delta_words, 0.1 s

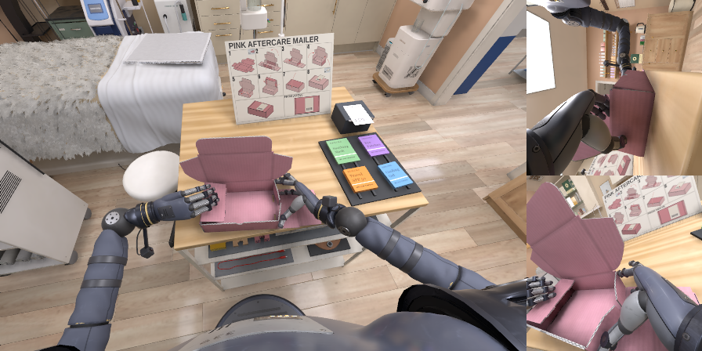R 34 563 319, -89 45 0, -2 -4 100, 96, tips 13 -37 105, 21 112 122, 4 153 102, -13 131 104, -24 83 109. L -163 540 307, 57 43 70, -79 51 34, 47, tips 15 -16 125, 21 -77 126, 4 -77 125, -12 -78 122, -27 -80 109. Base. Head -8 54. Camera 1481, 0 81 59, 100 0 0

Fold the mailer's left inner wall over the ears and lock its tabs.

R left 3 down 3 near 3 tipnear 1t500500500i502498501m500500500r500501500l500502500 L right 1 away 1 tipaway 0 close 15t499495500i500501499r500499500l500500500
